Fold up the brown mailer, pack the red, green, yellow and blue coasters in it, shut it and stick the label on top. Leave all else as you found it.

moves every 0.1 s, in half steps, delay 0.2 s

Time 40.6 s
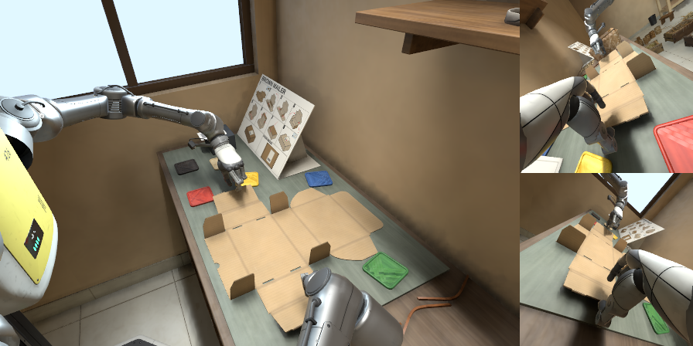C535 R521659341495598520474480594027t515521622i517580624m506547581r489543572e483594240 L469659451512598483444521580027t515479622i517420623m507453580r489457572e367592490

R493536512489500496500e512506524 L505534487510500506500
R486522525485500494500 L510524474514500508500
R479512537479500494500 L513512460519500512500
R482502536475500493500 L514502463522500515500
R486500525473500492500 L510500474522500515500
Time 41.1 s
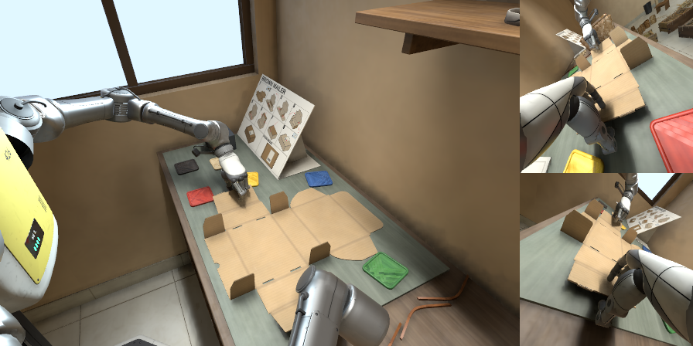C535 R520668343497600508474492596027t515521622i517580624m506547581r489543572e486595245 L471668449504600493442508581027t515479622i517420623m507453580r489457572e374594489

R489498517473500492500 L507498481522500515500
R489498517473500492500 L506498479524500516500
R488498521473500492500 L509498478524500516500
R488500521473500492500t501506500 L509500478524500516500t501494500
R488500521475500493500t502509500 L509500478520500514500t502491500
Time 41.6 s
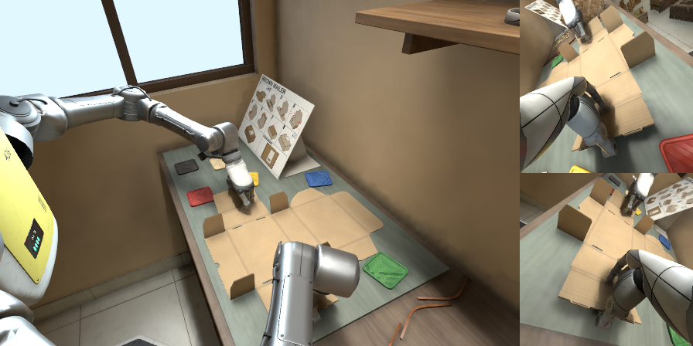C535 R517668349504599483474517595032t514516622i517580624m506547581r489543572e492593256 L473668443490599514443483580031t514484622i517420623m507453580r489457572e386592486

R488500521479500494500t502512500 L509500478518502513500t501491500i500502500m500500499r500500499
R488500521481498495500t503514500 L509502478517502513500t502487499i501505499m500500497r500500497
R488502519482498495500t503517499 L508502479517500513500t502483499i501508498m500500496
R489506517496500500500t503519499 L505502481515500512500t502489500i500498500m500500501r500500501
R490512515513500505500t504520499 L506502483513502511500t502488500i499495501e540492479
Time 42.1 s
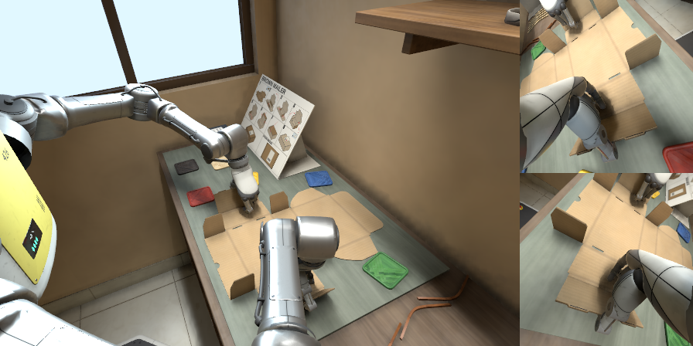C535 R516666352510592463476539589036t513511622i517580624m506547581r489543572e496591268 L475666440478592532446461575036t513489622i517422623m507453579r489457571e398590482

R491514512522500509500t504520498 L506504483511502511500t502486500
R493508508523500507500 L505502481511500511500t503484500
Rt499499500i500497499m500500499r500500499 L504494478508500507500t503484499
R495504502506498502500t499497501i501495499m500500497r500500497 L507486477502502501500t502487499
Rt499497501m500500496 L507478475488500491500
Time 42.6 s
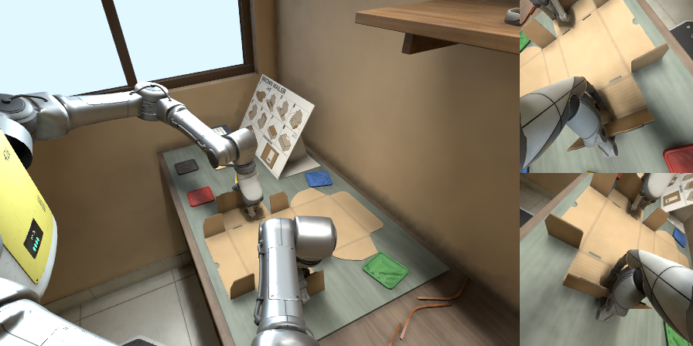C535 R514667356508595471476530592020t516527621i517579623m506547581r489544572e495593266 L476665437469585543451447569030t514483622i517420623m507453580r489457571e408588476

Rt500502500i501495500r500500497 L507474475476500484500t501495499
Rt500499500i499504501m500500502r500500502 L505478481473500481500t501497499
Rt500498500i499506501 L503484486475500482500t501497499
L504488489476500484500
Ri499505501 L504490491476500484500
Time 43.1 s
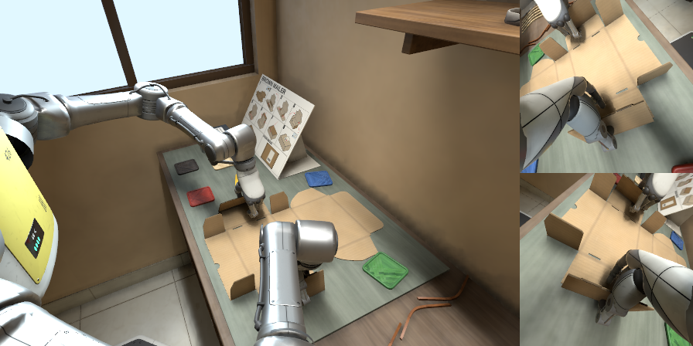C535 R514668357508596473474528593023t515522622i518574623m506547577r489543569e495594266 L479661431477591533447459575025t515477623i517420623m507453580r489456572e405588478

Ri499505501 L504490491476500484500r500501499
Ri499505501 L502492488477500483500
Ri499506501 L502496488475498482500t502490498r500501498
Rt500502499 L503498486469498480500
L502500488468500477500t502491498
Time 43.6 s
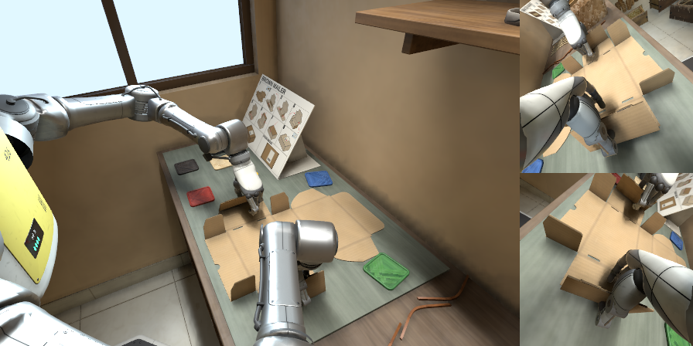C535 R514668357507596473474528593028t514519622i517578623m506547580r489544571e495594266 L480659428491599513444484581031t514484623i517420623m507453580r489456572e396591482

Rt500503499i499506501 L502502490468500477500r500500501
Ri499506502 L501506492473500481500t501498499
L502510494478500485500
L502512494480500486500t500502500e480526497
Rt501503500 L500514494480498486500t499503501
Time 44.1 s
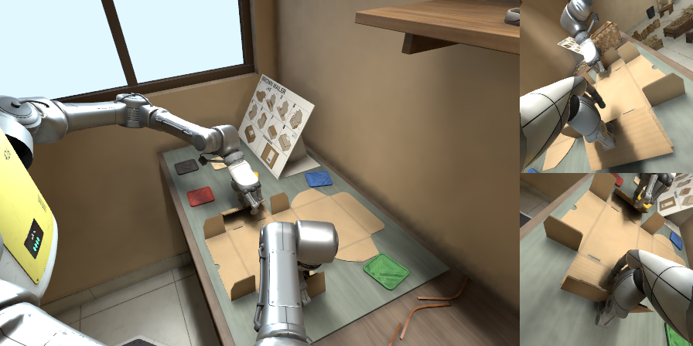C535 R514668357507596474474527593028t515520622i517580623m506547580r489544571e495594265 L482659423509599487443516581020t516473621i517420623m507453580r489457571e385599484

L497516497476500484500t499504501
Rt501504500i499506502 L496516499474500484500t499503501
L497512501483500487500t499503501
L497506501t499503501
Lt499504501
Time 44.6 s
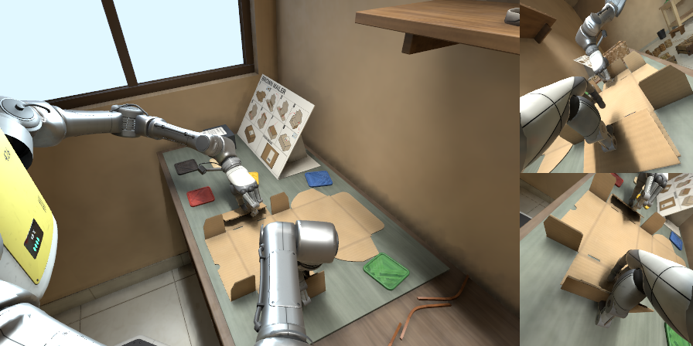C535 R514668357507596474474527593028t515520622i517580623m506547580r489544571e495594265 L483662422522592468447539575024t515476621i517420623m507453580r489457572e379608482

Lt499504501
Ri499506503
Lt499503501
hold
L497500503498500499500t500498500i500502500
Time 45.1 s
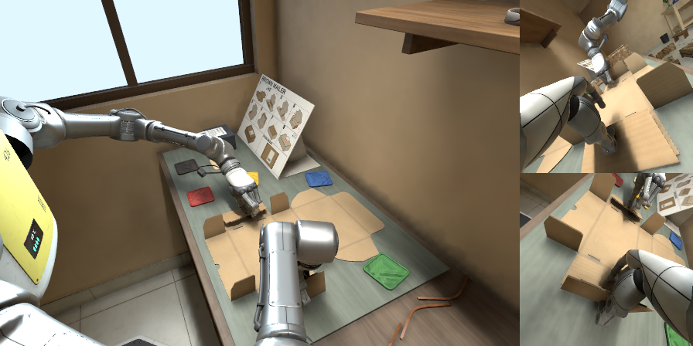C535 R514668357507596474474527593027t515520622i517580623m506547580r489544571e495593265 L483662422524591466448542574027t515479622i517420623m507453580r489457572e377610482

Ri498507502 L491506514496500499500t501495500i501505500
L485510528495500496500
L481512540t501496500i501505500
Rt501504499 L480512542502500501500t500497500i500504499m500500499r500500499
L481508538512500509500t500490498i501511497m500500497r500500497
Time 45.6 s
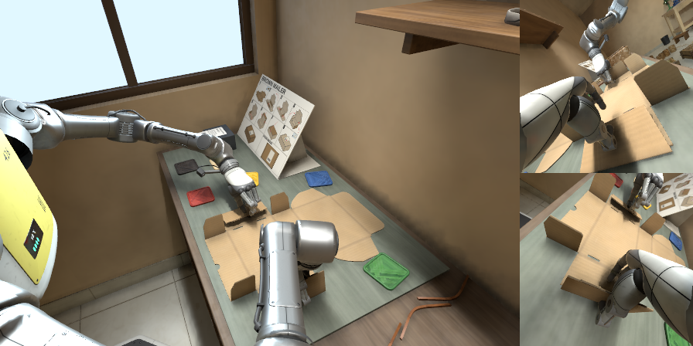C535 R514667357507596474474527593027t515520622i517580624m506547580r489544571e495593265 L482663425526590464448544573020t516475622i517424623m507453580r489457572e375611482

L483506532521500517500t500501501i500500501m500500499r500500499e514454520
L487506529523500517500m500500501r500500501e519452518
Ri499508501 L491508524519500512500t499505501i499494502e515468510
L493514512510500506500i499496501
L497516501
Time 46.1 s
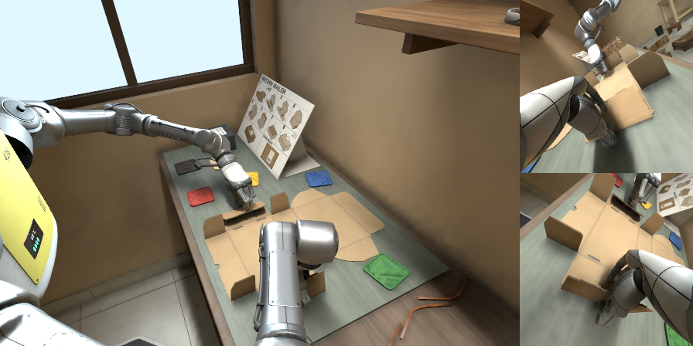C535 R514667357507596474474527593027t515520622i517580624m506547580r489544571e495593265 L477666435518595474445531578014t516471622i518428623m507453579r489457570e374605485

Ri498508502 L502510490
R497502501496500499500 L505504487
R497500501486502497500 L504502489i500499501
R497498501477502493500
R496498500473500492500
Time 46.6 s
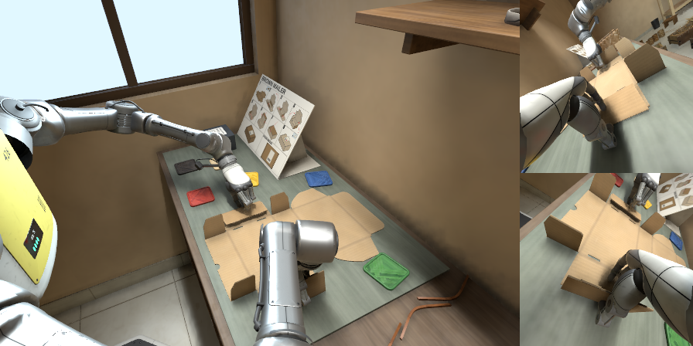C535 R514668357508596473474528593027t515521622i517581623m506547580r489544571e495593266 L477669435515597479444526579017t516473622i517426623m507453580r489457571e375604485

R496498499473500492500 Lt500499500
R497500497472500494500i499505502
R496500499474500494500
R493494506482500495500i499502501
R491486514496500500500 Li499498502
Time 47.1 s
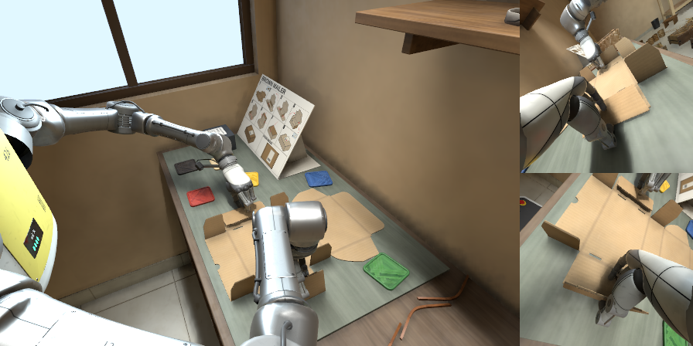C535 R514665356513588454477548585028t515521622i516584624m506547580r489544571e498590275 L477669435515597479444526579017t516473622i518426623m507453580r489457571e375604485

R486480520515500506500i499501500e501494496
R485476522528500506500t500502499i500497499
R490480515529500507500i501495499
R492486510529500509500
R495488507527500508500
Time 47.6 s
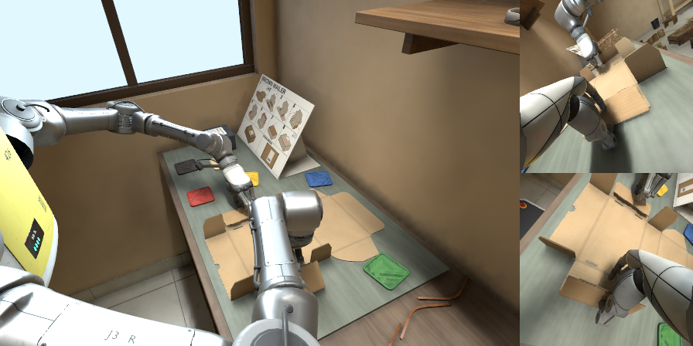C535 R512662361512590457477544587029t515521622i516585624m506547580r489544571e498589276 L477669435515597479444526579017t516473622i518427624m507453580r489457571e375604485

R495490507527500508500 Li499497501
R495490509528500506500t501507500
R494492510528500506500t502509499
R493496508531500510500t501507500
R493500508534500511500 Lt500498500i499497501
